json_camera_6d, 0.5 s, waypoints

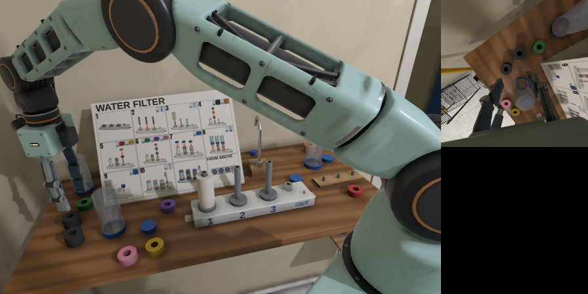R -352 108 644, 4 88 47, 6 -47 88, 62. Base. Camera 1367, -5 -88 -47
{"arm": {"position": [-0.352, 0.108, 0.644], "rotation": [-0.997, 0.007, 0.075, 0.063, -0.467, 0.882], "gripper": 0.062}, "base": [0.000, 0.000, 0.000]}

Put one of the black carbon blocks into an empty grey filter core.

{"arm": {"position": [-0.363, 0.165, 0.643], "rotation": [-0.996, 0.013, 0.086, 0.070, -0.470, 0.880], "gripper": 0.062}, "base": [0.000, 0.000, 0.000]}
